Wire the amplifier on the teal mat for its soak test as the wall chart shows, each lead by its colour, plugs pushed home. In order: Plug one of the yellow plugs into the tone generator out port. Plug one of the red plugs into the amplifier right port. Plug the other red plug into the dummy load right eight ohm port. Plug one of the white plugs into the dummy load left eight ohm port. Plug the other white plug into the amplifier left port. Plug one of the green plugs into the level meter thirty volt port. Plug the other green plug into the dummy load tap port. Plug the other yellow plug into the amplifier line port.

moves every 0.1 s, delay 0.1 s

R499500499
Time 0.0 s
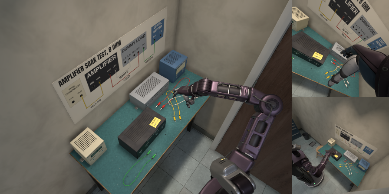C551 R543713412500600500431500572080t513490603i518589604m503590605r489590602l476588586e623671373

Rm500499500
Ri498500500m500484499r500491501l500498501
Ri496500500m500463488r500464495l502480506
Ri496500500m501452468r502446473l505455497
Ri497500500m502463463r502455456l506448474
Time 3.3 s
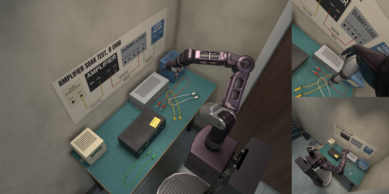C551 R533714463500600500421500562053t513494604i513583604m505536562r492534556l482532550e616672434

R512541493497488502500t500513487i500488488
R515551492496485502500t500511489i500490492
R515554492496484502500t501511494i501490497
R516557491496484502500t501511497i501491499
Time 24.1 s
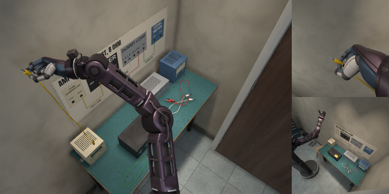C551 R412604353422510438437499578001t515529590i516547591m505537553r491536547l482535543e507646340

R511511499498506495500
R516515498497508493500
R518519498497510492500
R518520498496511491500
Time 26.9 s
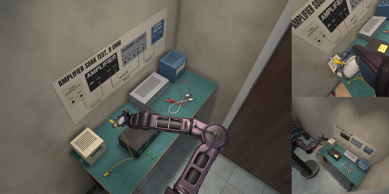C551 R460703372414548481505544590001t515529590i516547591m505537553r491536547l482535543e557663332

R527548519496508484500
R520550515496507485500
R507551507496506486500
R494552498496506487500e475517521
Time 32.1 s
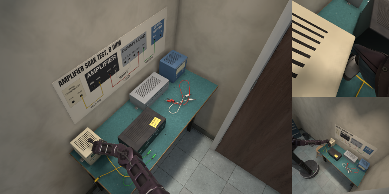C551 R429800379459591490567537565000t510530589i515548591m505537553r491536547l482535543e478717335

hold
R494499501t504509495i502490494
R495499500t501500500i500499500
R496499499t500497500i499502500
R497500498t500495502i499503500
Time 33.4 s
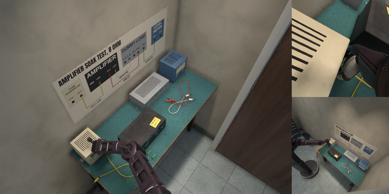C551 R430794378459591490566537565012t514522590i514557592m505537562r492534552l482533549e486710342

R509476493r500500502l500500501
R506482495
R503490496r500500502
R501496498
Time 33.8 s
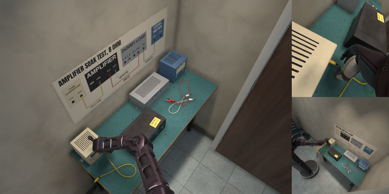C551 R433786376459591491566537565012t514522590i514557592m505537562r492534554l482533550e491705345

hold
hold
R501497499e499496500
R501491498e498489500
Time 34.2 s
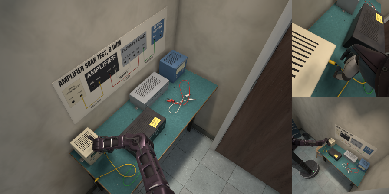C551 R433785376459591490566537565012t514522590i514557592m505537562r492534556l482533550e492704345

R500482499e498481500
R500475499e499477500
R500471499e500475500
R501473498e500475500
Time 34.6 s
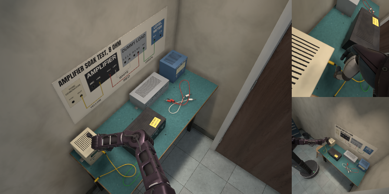C551 R433776376459591490566537565012t514522590i514557592m505537562r492534556l482533550e492695346

R501478499e498477499
R500486499e498485499
hold
hold
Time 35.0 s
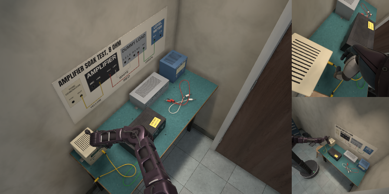C551 R433770376459591490566537565012t514522590i514557592m505537562r492534556l482533550e491689345

R501499499
hold
hold
hold
B500497499
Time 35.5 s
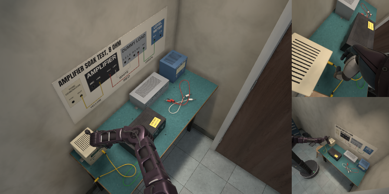C551 R433770376459591490566537565012t514522590i514557592m505537562r492534556l482533550e492689345

B499491497
B498484495
B496478492
B495471490
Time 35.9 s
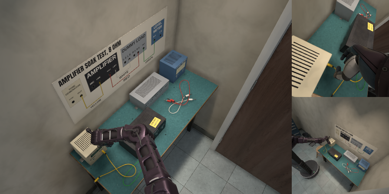C551 R435769381459591491567537564012t514522590i514557592m505537562r492534556l482533550e495689351

B495465488
B495460486
B493455484
B492450482
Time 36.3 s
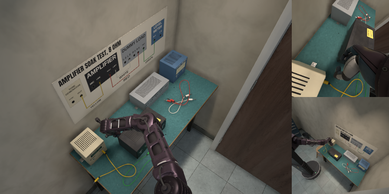C551 R446770399458591492570537561012t514522590i514557592m505537562r492534556l482533550e505689368

B492447481
B492444480
B491441480
B490441480
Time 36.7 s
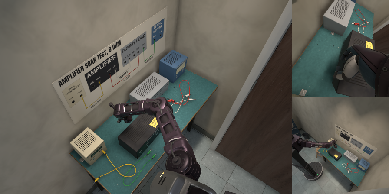C551 R464770425458591494573537557012t514522590i514557592m505537562r492534556l482533550e521689391

B490441479
B491441479
B492443480
B492445481
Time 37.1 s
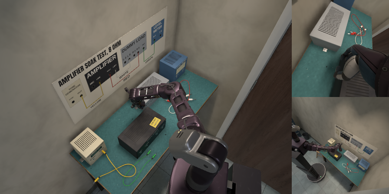C551 R484770452458591497576537553012t514522590i514557592m505537562r492534556l482533550e539689415

B492449482
B492452483
B493455484
B494460486
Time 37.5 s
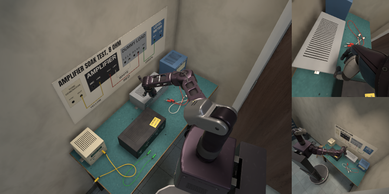C551 R503770474458591499579537549012t514522590i514557592m505537562r492534556l482533550e555688433

B495467489
B496473491
B497479492
B498486495
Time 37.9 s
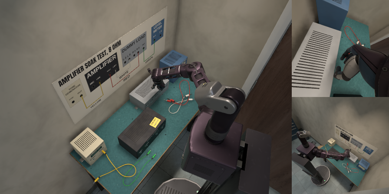C551 R515770487457590500580538546012t514522590i514557592m505537562r492534556l482533550e565688444

B499492497
hold
hold
R501499498
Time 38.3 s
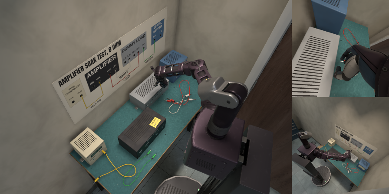C551 R518770490457591501581537546012t514522590i514557592m505537562r492534556l482533550e567688446

R507498498501497499500
R514498497502494497500
R523501495504489495500
R530506493506484494500
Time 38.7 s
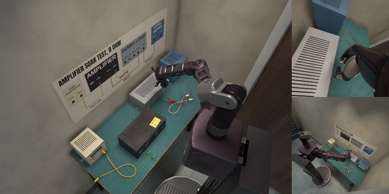C551 R521769489460592500579534551012t514522590i514557592m505537562r492534556l482533550e571687446

R536515493507480493500
R536523493508478494500
R536530493509477494500
R535535492510478495500
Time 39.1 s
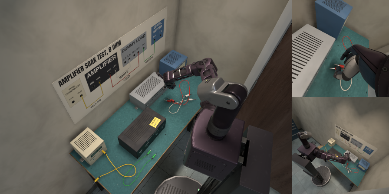C551 R534775487467594500567523571012t514522590i514557592m505537562r492534556l482533550e579686445

R532539492509480496500
R527539493507483497500
R520532495505487497500
R512522497504492498500
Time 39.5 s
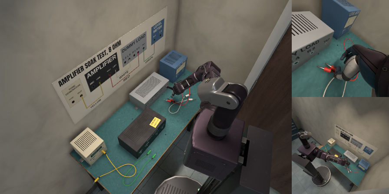C551 R547790485473596503544510589012t514522590i514557592m505537562r492534556l482533550e582691443

R506512498
R502504498501499500500
hold
hold
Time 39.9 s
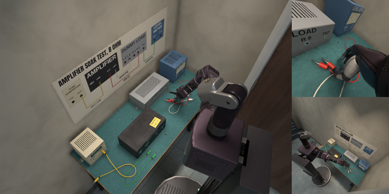C551 R550797484474596504538506592012t514522590i514557592m505537562r492534556l482533550e582695442

hold
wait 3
R498503500501500500500i500499499
R497507501502500499500t501504499i501496498r500500499
R495514502503500499500t501501500i500499500r500501500
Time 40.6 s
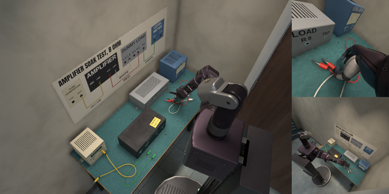C551 R550797485474596505538506592012t514522590i514557591m505537562r492534556l482533550e581696442

R494518502504500499500t501505499i501495499m500500499r500500499l500500499
R494521502504500499500t501509497i501492497m500500497r500500498l500500498
R496521501t500501500i500498500m499500500r500499500l501500500e490526488
R498517500502500499500t499497501i499503501m500500501r500500501l500500501e494522489
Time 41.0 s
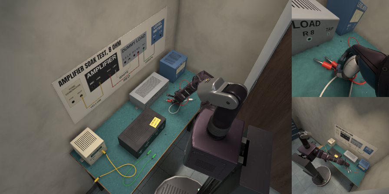C551 R548806486475596509538501593001t515529588i515550589m505537560r492534554l482533549e576706438

R500512499t499494502e497516491
Rm500500501
hold
R499501499t501497502
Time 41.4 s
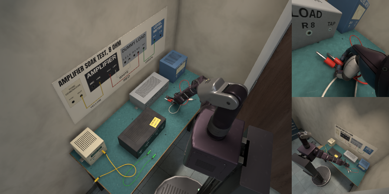C551 R548809486476596510538500593008t514525589i515555591m505537562r492534555l482533550e575710436

hold
hold
hold
Rt500497502
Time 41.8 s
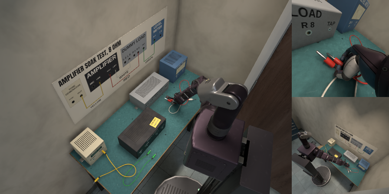C551 R548809486476596510538500593008t515524590i515555591m505537562r492534556l482533550e575710436

hold
Rt500503501i500496501
R498501499
Rt500504500i500495500
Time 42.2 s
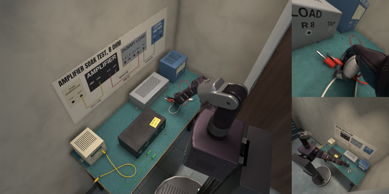C551 R548809486476596510538500593007t514525590i515554592m505537562r492534556l482533550e575710436

Rt500500501
Rt500502499i501494497r500500499l501500499
Rt501509495i502489493m500500497r500500498l501500498
Rt502515492i503484490r500500497
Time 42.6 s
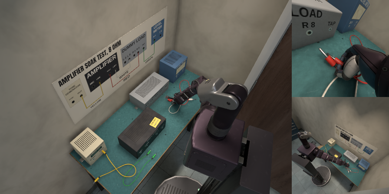C551 R548809486476596510538500593003t514527589i515550591m505536562r492534555l482533549e575710436

R499502499l501500498e502505496
Rt502514494i503486493m500500497r500500498l501500498
R500502499t503515493i502485491r500500498
Ri502484491m500500497r500500498l500500498
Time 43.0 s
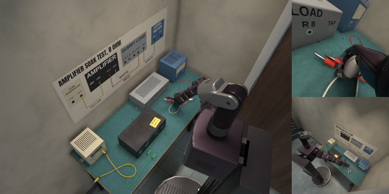C551 R548809486476596510538500593002t514528589i515549591m505537558r492534552l483533547e576711435

Rm500500497r500500498l500500498
Rt503516492r500500498
hold
R499495499m500501498r500501498l500501498
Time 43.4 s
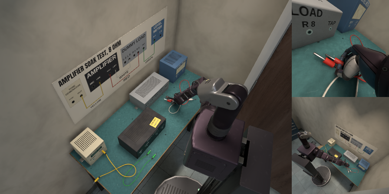C551 R548809486476596510538499593002t514528589i516549591m505537555r492533550l483533545e576711435

R499487498
R499473495499500500500
R499460490498501501500t502511495i502488494m500501499r500501499l500501499
R498453482496502502500
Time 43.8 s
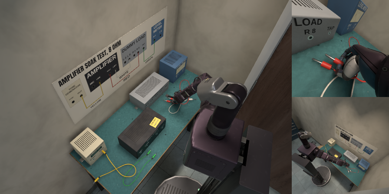C551 R548802485476597510538500593002t514528590i516549591m505538553r492534548l482534543e579706438

R496451473493502502500t502513494i503487493
R495453465491503503500t502514492i503486491r499501499
R494456461490504504500t503516491i504484490l500501500
R494463456490504504500t503517491i504483489
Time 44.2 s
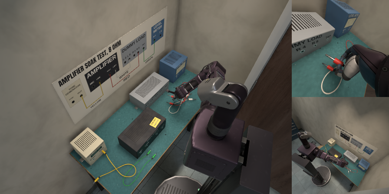C551 R546782472472596501542512590003t514528590i515549592m505538553r491535547l482535543e590685443

R493469452489504505500
R493479448488505505500
R492487445487505506500
R492492442486506506500
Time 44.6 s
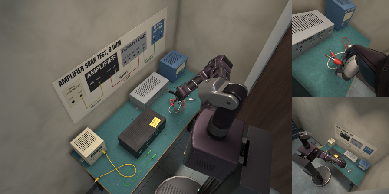C551 R543773454466594490546526585003t514528590i515549592m505538553r491536547l482535543e594679443

R492494442486506507500
R494496454489504505500
R496498470493502503500
R497499483496501502500t503516491i504484490
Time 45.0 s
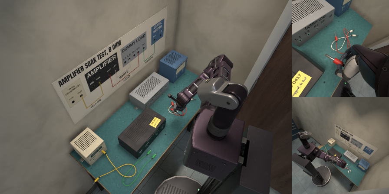C551 R541770434458588478548542577003t514528590i515549592m505538553r491536547l482535543e594678443

R498499486497501502500t502511494i502489493r500501499
R497499485496501502500t502507497i502492496
R497499485496501502500e504505497
R497499485497501502500e507510495
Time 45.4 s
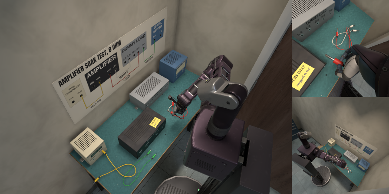C551 R539770428454585474548548573003t514527590i516549592m505538553r491536547l482535543e595680442

R499500485497502501500e509512494
R498500481496502502500e510514493
R495504467493503505500e513525488
R494511454491505506500e519542479
